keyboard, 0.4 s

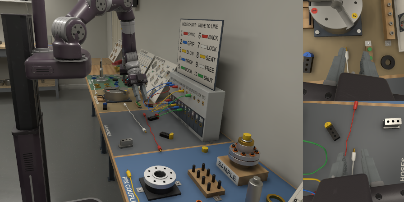R -32 374 1167, 30 82 -48, -84 -1 -55, 29. L -136 374 1529, -7 82 57, 99 1 10, 29. Base. Camera 550, 1 31 95, 100 -4 0

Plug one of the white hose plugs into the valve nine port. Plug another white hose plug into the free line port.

R> d2 f77 e11 L> a7 f78 s2 q11
